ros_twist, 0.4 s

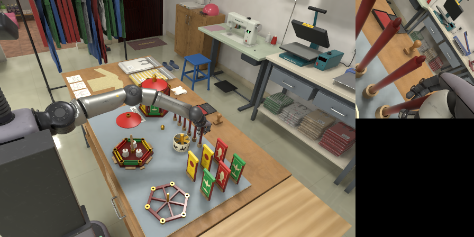R -25 -771 107, -2 4 -100, 17 -98 -4, 18, tips 13 24 104, 20 54 105, 5 54 105, -8 34 55. Base. Camera -695 -153 931, 64 -44 -63, -53 -85 5

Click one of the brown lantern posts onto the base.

twist: {linear: {x: 0.001, y: 0.002, z: -0.004}, angular: {x: 0.00, y: 0.00, z: 0.00}}
gripper: {position: 0.011}
thumb: {thumb_x: 0.000, thumb_y: -0.004, thumb_z: 0.000}
index: {index_x: 0.000, index_y: -0.020, index_z: 0.000}
middle: {middle_x: 0.000, middle_y: -0.017, middle_z: 0.000}
ring: {ring_x: 0.000, ring_y: 0.000, ring_z: 0.000}
cmd_vel: {linear: {x: 0.000, y: 0.000}, angular: {z: 0.000}}
